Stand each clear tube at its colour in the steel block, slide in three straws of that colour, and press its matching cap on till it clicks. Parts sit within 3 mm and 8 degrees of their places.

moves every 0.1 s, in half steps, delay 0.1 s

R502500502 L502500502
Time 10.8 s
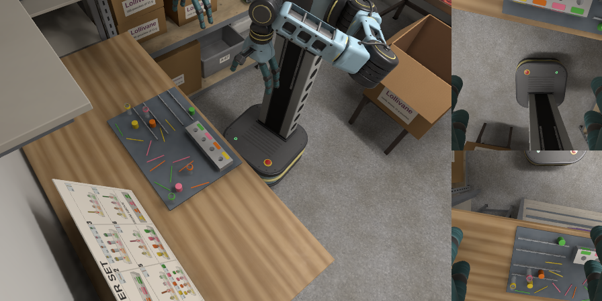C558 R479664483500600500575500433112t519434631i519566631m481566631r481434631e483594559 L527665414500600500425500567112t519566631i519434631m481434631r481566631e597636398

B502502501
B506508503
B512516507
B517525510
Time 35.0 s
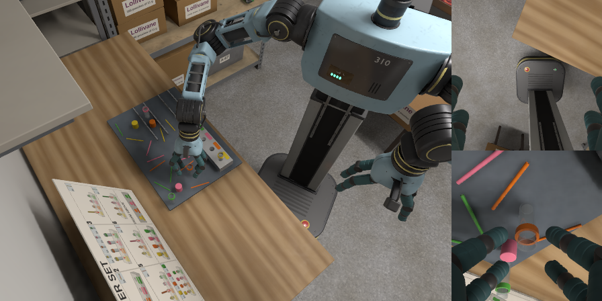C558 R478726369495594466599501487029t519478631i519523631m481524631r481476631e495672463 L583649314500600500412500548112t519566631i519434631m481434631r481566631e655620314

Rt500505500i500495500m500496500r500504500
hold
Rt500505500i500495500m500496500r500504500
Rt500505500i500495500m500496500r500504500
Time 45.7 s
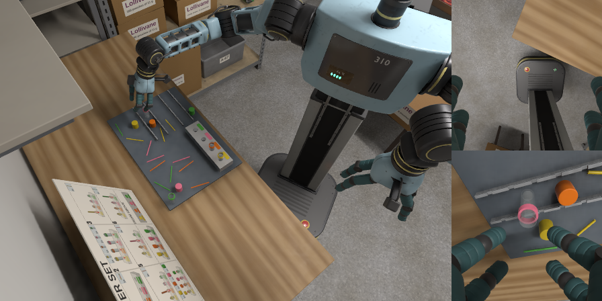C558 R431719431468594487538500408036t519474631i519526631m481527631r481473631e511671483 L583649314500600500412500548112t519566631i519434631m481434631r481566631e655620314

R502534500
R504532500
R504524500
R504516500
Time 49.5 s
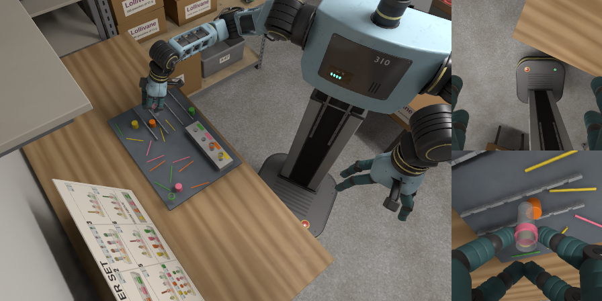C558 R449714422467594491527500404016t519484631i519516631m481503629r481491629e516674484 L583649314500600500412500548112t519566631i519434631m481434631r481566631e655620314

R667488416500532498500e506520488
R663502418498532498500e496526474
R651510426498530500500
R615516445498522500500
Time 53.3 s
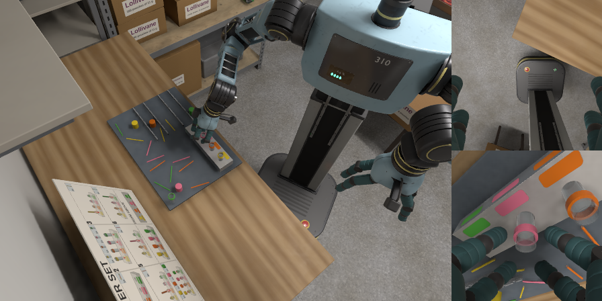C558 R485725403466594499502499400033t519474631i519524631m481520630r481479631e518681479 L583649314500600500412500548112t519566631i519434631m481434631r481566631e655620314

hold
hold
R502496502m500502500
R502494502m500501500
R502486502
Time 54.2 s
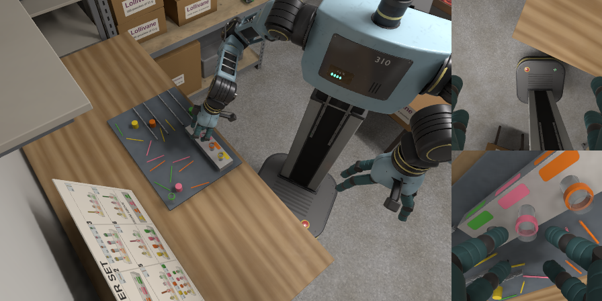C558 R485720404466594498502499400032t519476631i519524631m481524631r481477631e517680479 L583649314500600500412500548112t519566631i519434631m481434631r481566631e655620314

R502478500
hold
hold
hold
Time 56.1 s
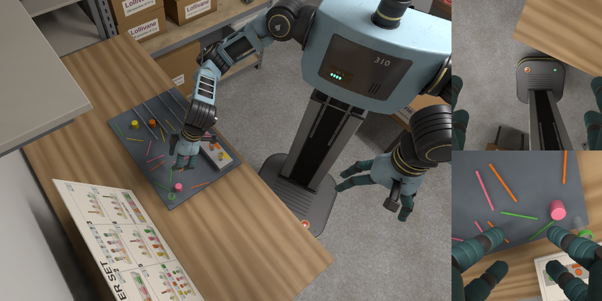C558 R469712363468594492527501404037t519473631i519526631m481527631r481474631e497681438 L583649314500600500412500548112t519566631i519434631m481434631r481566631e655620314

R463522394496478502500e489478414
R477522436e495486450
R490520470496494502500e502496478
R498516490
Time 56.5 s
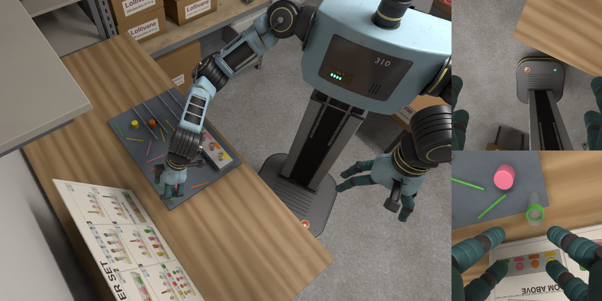C558 R463716346469594488537501407037t519473631i519526631m481527631r481474631e495678426 L583649314500600500412500548112t519566631i519434631m481434631r481566631e655620314

R502512498
hold
hold
hold
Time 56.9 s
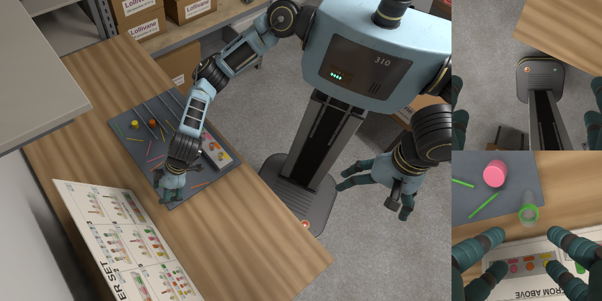C558 R463718345468594488538500407037t519473631i519526631m481527631r481474631e496678426 L583649314500600500412500548112t519566631i519434631m481434631r481566631e655620314

hold
hold
R502512502
R500526500498500500500
R502536500
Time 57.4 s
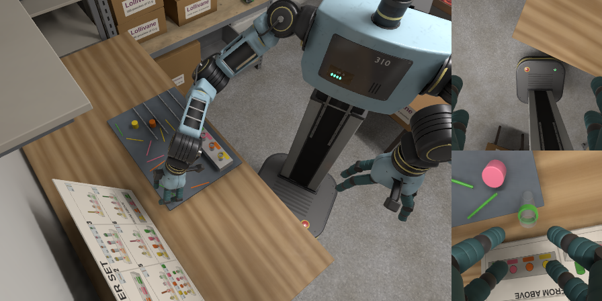C558 R463719345468594487538500407037t519473631i519526631m481527631r481474631e496679427 L583649314500600500412500548112t519566631i519434631m481434631r481566631e655620314

R500534500
R502526502
R502516502
R502508502
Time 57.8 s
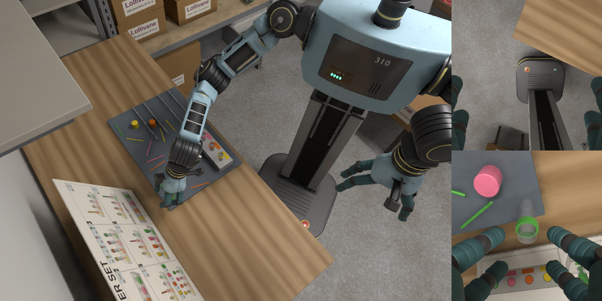C558 R463725345468594487538500407037t519473631i519526631m481527631r481474631e497680427 L583649314500600500412500548112t519566631i519434631m481434631r481566631e655620314

hold
hold
hold
Rt500505500i500494500m500495500r500504500
hold
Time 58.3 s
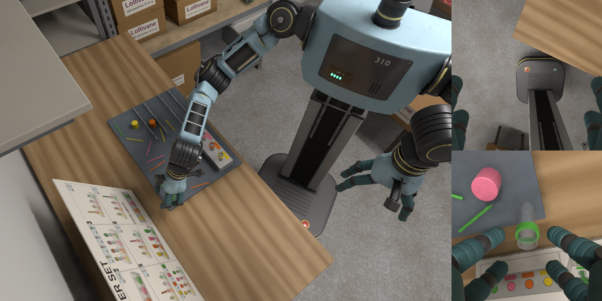C558 R463726345468594487538500407036t519474631i519526631m481526631r481474631e497680427 L583649314500600500412500548112t519566631i519434631m481434631r481566631e655620314

Rm500495500r500504500
Rt500505500i500494500m500495500r500504500
Rt500504500i500494500m500495500r500504500
Rt500504500i500494500m500495500r500504500
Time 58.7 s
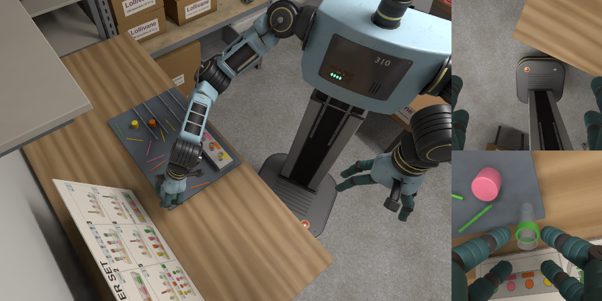C558 R463726345468594487538500407022t519480631i519518631m481520631r481479631e497680427 L583649314500600500412500548112t519566631i519434631m481434631r481566631e655620314

Rt500504500i500494500m500495500r500504500
Rt500499500i500499499m500495500r500504500
Rt500499500m500495500r500504500
Rm500495500r500504500
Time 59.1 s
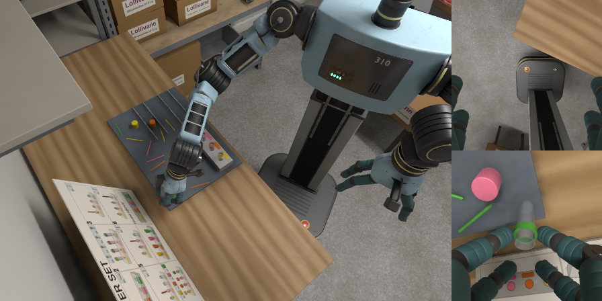C558 R463725345468594487538500407020t519480631i519516631m481514631r481483631e497680427 L583649314500600500412500548112t519566631i519434631m481434631r481566631e655620314

Rm500495500r500504500
Rm500495500r500504500
Rm500495500r500499500
Ri500501500m500495500
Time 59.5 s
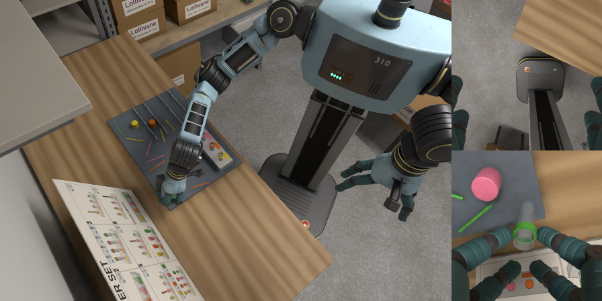C558 R463726345468594487538500407020t519480631i519516631m481509631r481487631e497680427 L583649314500600500412500548112t519566631i519434631m481434631r481566631e655620314

Rm500495500
Rt500504499i500496499m500496498r500505499
Rt500507498i500490497m500493496r500511497
Rt500509497i500486495m500490494r500515495
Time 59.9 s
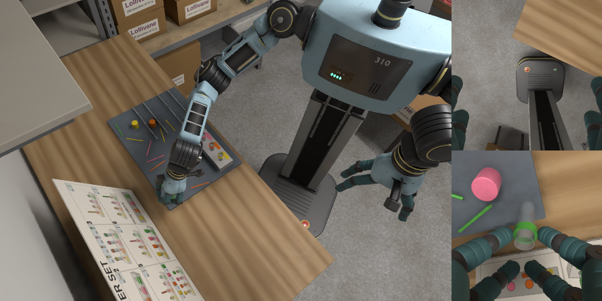C558 R463726345468594487538500407018t519482631i519516631m481504630r481489630e497680427 L583649314500600500412500548112t519566631i519434631m481434631r481566631e655620314

hold
Rt500508498
hold
R502496502
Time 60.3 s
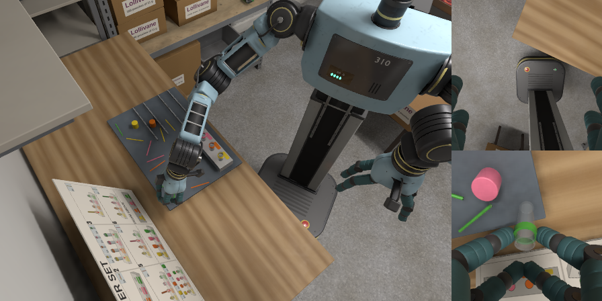C558 R463726345468594487538500407016t519483631i519515630m481503629r481491630e497680427 L583649314500600500412500548112t519566631i519434631m481434631r481566631e655620314

R502490502t500508497
R502474506502498500500
R504458514502500500500
R511448544500506500500
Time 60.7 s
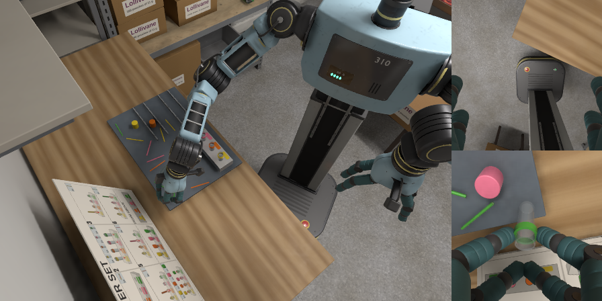C558 R463722346468594487538500408016t519483630i519515631m481503629r481491630e496679427 L583649314500600500412500548112t519566631i519434631m481434631r481566631e655620314

R519444582500512500500
R527452624500518500500
R532462652502522500500
R536476666502526498500
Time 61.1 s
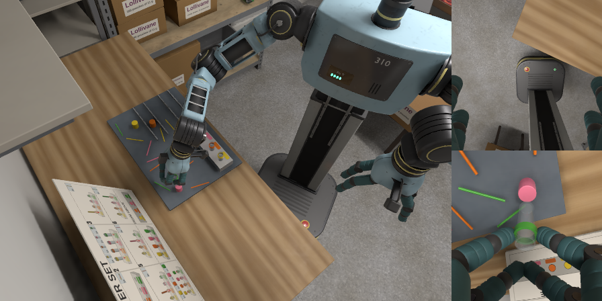C558 R466714363467594489530499405016t519483630i519515631m481503629r481491630e494678444 L583649314500600500412500548112t519566631i519434631m481434631r481566631e655620314

R538484672502526498500e514462652
R540492670502526498500e536462652
R542498668502526500500e566474645
R540506664504526500500e594488633
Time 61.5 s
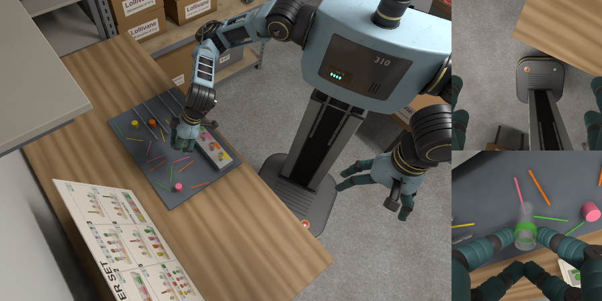C558 R472713391467594493516498401016t519483630i519515630m481503629r481491630e500672470 L583649314500600500412500548112t519566631i519434631m481434631r481566631e655620314

R534514654504526502500e611496617
R523516620504520502500
R515518580504516502500
R508516542
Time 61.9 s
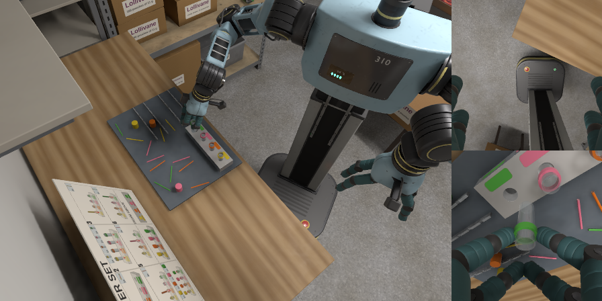C558 R477715411466594497505499400016t519483630i519515631m481503629r481491630e516672486 L583649315500600500412500548112t519566631i519434631m481434631r481566631e655620314

R504514518
hold
hold
hold
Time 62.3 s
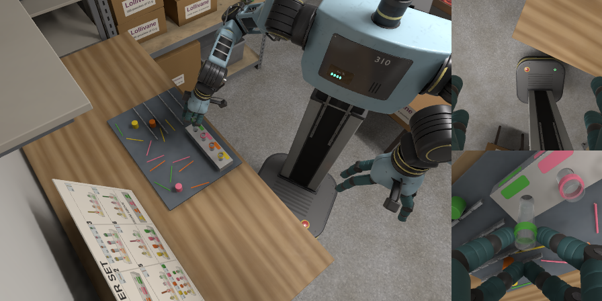C558 R477717414466594499503500400016t519483630i519515631m481503629r481491630e518672487 L583649314500600500412500548112t519566631i519434631m481434631r481566631e655620314

hold
R502500502
hold
R502502500502500500500
R502506498504500500500
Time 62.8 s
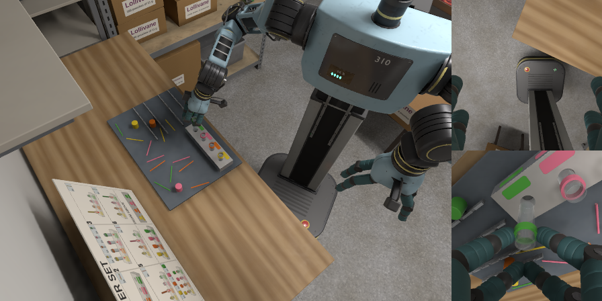C558 R477717414466594499502500400016t519483630i519515631m481503629r481491630e518672487 L583649314500600500412500548112t519566631i519434631m481434631r481566631e655620314

R502508496504500500500
R502510496504500500500
R502512498
R502512500
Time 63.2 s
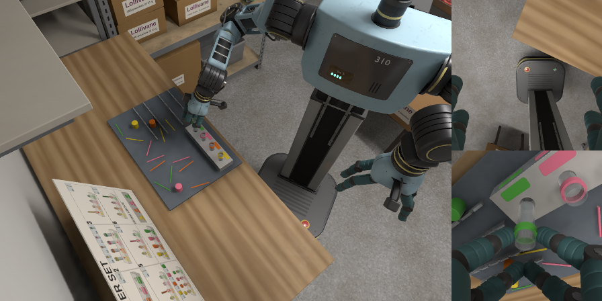C558 R477719413466594502502503400016t519483630i519515630m481503629r481491630e516672486 L583649314500600500412500548112t519566631i519434631m481434631r481566631e655620314

R502512502
R502512502
R502514502
R502514500
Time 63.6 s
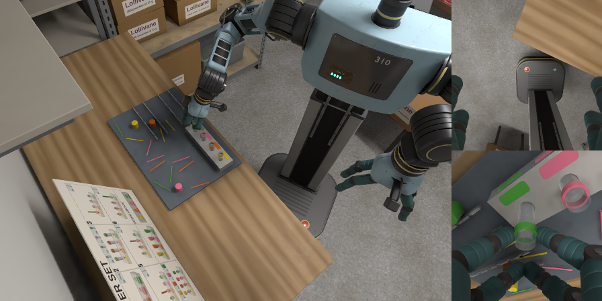C558 R477721413466594502502503400016t519483630i519515630m481503629r481491630e517672486 L583649314500600500412500548112t519566631i519434631m481434631r481566631e655620314

R502514500
R502512500
R502512502
hold
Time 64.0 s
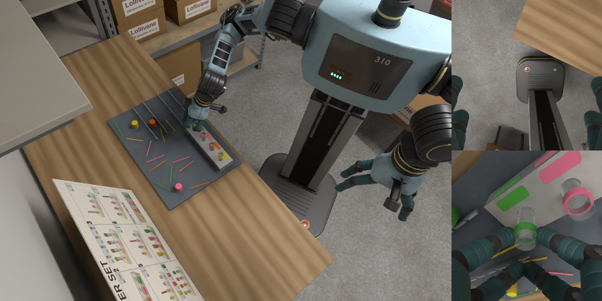C558 R477724413466594502503503400016t519483630i519515630m481503629r481491630e517673486 L583649314500600500412500548112t519566631i519434631m481434631r481566631e655620314

hold
hold
Rt500507498
Rt500503499i500494498m500496498r500504498
Rt500499500i500501500m500501500r500499500
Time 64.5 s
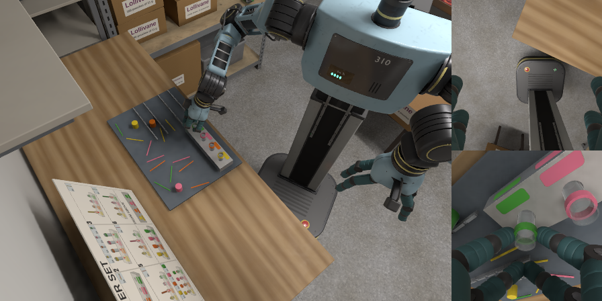C558 R477724413466594502503503400017t519482631i519516631m481504629r481491630e517673486 L583649314500600500412500548112t519566631i519434631m481434631r481566631e655620314

Rt500498500i500503500m500502500r500497500
Rt500496500i500504500m500504500r500496500
Rt500492500i500508500m500516501r500489501
Rm500517501r500489501
Rt500498500i500505500m500515501r500490501
Rm500509500
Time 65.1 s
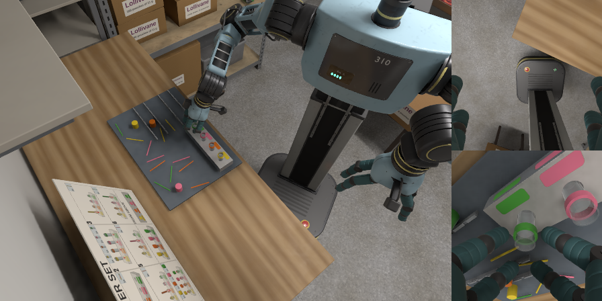C558 R477724413466594502503503400032t519474631i519523631m481517630r481481631e517673486 L583649314500600500412500548112t519566631i519434631m481434631r481566631e655620314

Rm500505500r500497500
hold
R502496502r500499500
R502494502
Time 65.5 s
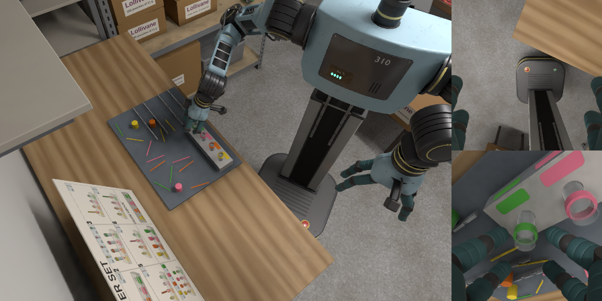C558 R477724413466594502503503400032t519476631i519524631m481524630r481477631e517673486 L583649314500600500412500548112t519566631i519434631m481434631r481566631e655620314

R502488502
R502480500e492494500
R502470500e490494500
R500462502e490494500
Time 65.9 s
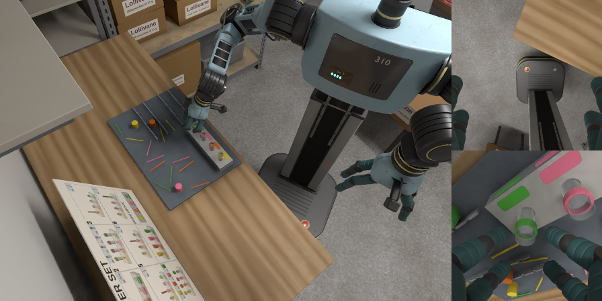C558 R477722413466594502502503400032t519476631i519524631m481524630r481476631e516672486 L583649314500600500412500548112t519566631i519434631m481434631r481566631e655620314

R502460502
R500458502
R502464500
R502470500
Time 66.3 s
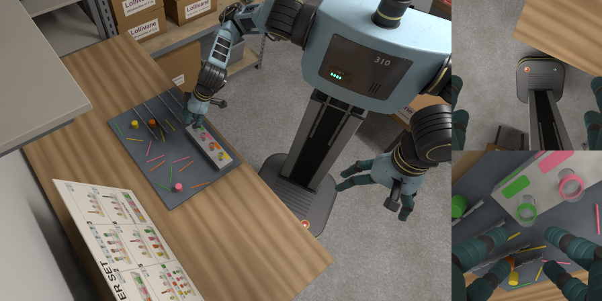C558 R477715413466594502503503400032t519476631i519524631m481524630r481476631e515672486 L583649314500600500412500548112t519566631i519434631m481434631r481566631e655620314

R502480500
R502488502
R502494502
hold
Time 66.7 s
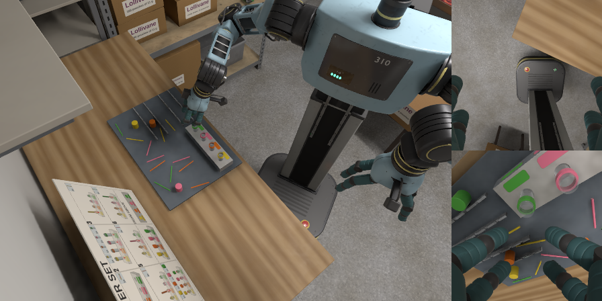C558 R477712413466594502503503400032t519476631i519524631m481524630r481476631e515672486 L583649314500600500412500548112t519566631i519434631m481434631r481566631e655620314

hold
Rt500499501m500501501
Rt500493502i500507502m500507502r500492502
Rt500480504i500521504m500521504r500478504
Rt500469502i500531502m500531502r500465502
Rt500468499i500532500m500533500r500465499
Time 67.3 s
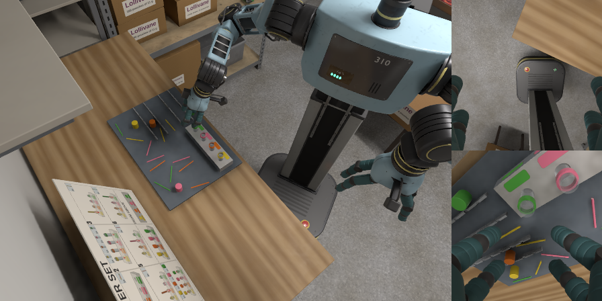C558 R477712413466594502503503400065t519459635i519540634m481540634r481460635e515672486 L583649314500600500412500548112t519566631i519434631m481434631r481566631e655620314

Rt500476497i500526497m500526497r500474497
Rt500486497m500516497r500486497
Rr500494498
Ri500504499
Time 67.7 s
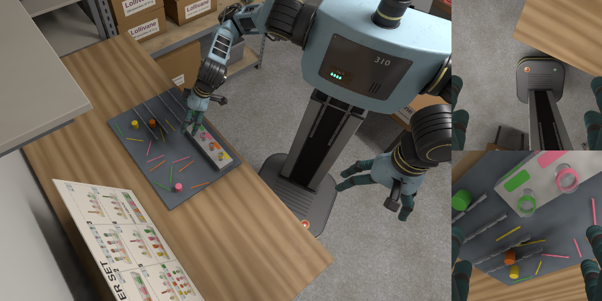C558 R477712413466594502503503400112t519435631i519564632m481565632r481435632e515672486 L583649314500600500412500548112t519566631i519434631m481434631r481566631e655620314

R502496502t500507499i500494499m500494499r500506499
R502490502t500512500i500489500m500489500r500511500
R500482500t500511500m500489500r500511500
R488478498500500498500t500511500i500489500m500489500r500511500
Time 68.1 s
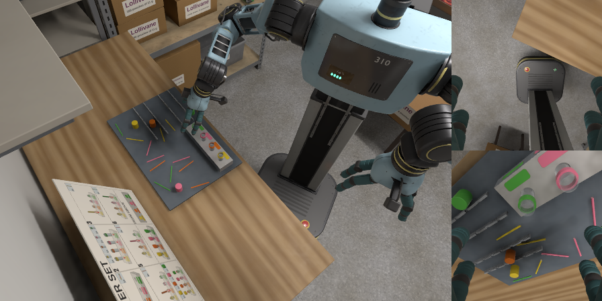C558 R477711413466594502503503400096t519444631i519556632m481557632r481443632e515672485 L583649314500600500412500548112t519566631i519434631m481434631r481566631e655620314

R468476496500500494500t500511499i500490499m500489499r500510499
R422480493498502486500t500511497i500490499m500490499r500510499
R378486489498502478500t500511489i500489493m500489492r500511493e429482455
R348496484498502474500t500517482i500488487m500487486r500512487
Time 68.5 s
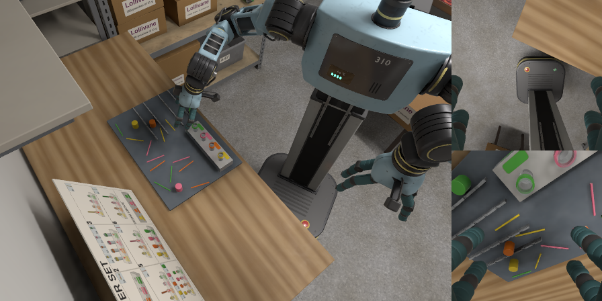C558 R467708412473596502502502400071t519458628i519545630m481545630r481455630e508671481 L583649314500600500412500548112t519566631i519434631m481434631r481566631e655620314

R334506482498502474500t500515484i500484483m500484483r500517483
R334518482498502476500t500512488i500486485m500486485r500514485
R340530484498502478500t500509493i500489488m500490489r500511488
R354538490496504482500t500508496i500491492m500491493r500508492e431462403
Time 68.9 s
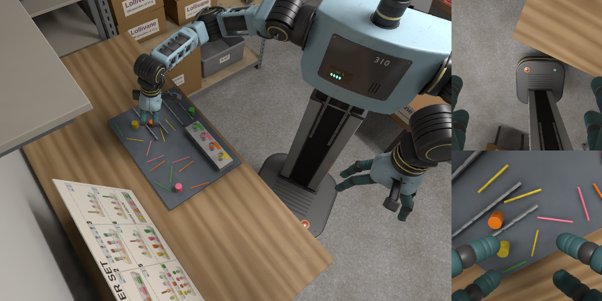C558 R440712408490599502502502400038t519474611i519528613m481528613r481472613e492662468 L582649314500600500412500548112t519566631i519434631m481434631r481566631e655620314

R370544496496504486500t500510498i500492496m500492496r500508496
R394556497498504488500t500505499i500490498m500490498r500510498
R418566493500502492500t500505500i500494499m500494499r500504499
R446570491500500496500i500495500m500495500r500505500
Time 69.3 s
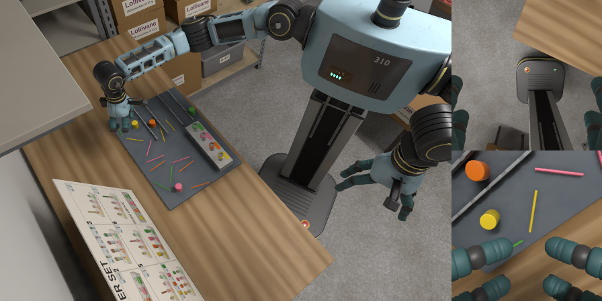C558 R420721408500600500499500400020t519483609i519519609m481519609r481481609e485662449 L583649315500600500412500548112t519566631i519434631m481434631r481566631e655620314

R470564492t500501500i500499499m500499499r500501499
R486550496t500503499i500496498m500496498r500505498
R496534500t500501499i500499499m500499499r500501499
Rt500502499i500496499m500496499r500503499
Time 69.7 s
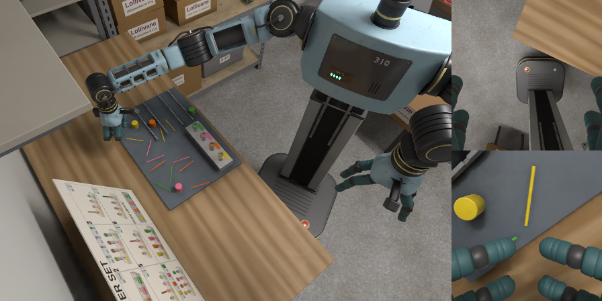C558 R416730406501600500499500400014t519485608i519516608m481516608r481484608e484663439 L583649314500600500412500548112t519566631i519434631m481434631r481566631e655620314

Rt500499501i500500501m500500501r500501501
hold
Rr500500501
hold
hold
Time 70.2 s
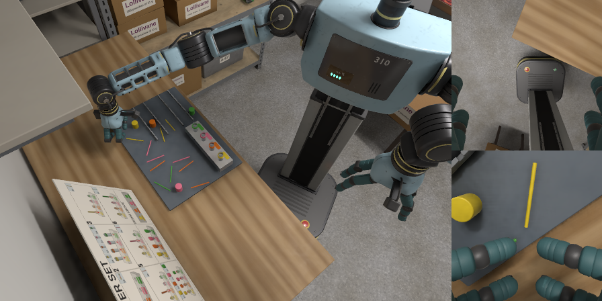C558 R416732406500600500500500400015t519485609i519516609m481515609r481485609e485663438 L583649314500600500412500548112t519566631i519434631m481434631r481566631e655620314

hold
hold
R506496502
hold
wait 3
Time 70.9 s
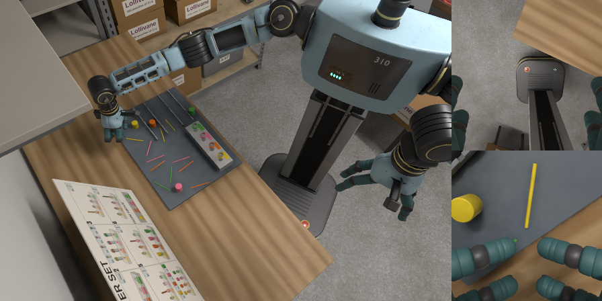C558 R416731407500600500500500400015t519485609i519516609m481515609r481485609e485663439 L583649314500600500412500548112t519566631i519434631m481434631r481566631e655620314

R504518500
R506538500
R506550500
R504548500500498500500
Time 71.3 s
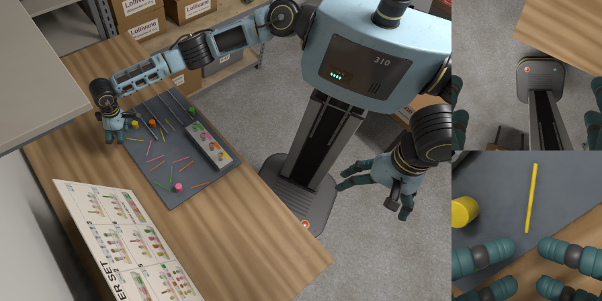C558 R416736406500600500500500400015t519485609i519516609m481515609r481485609e485664436 L583649314500600500412500548112t519566631i519434631m481434631r481566631e655620314

R504536500
R504524500
hold
hold
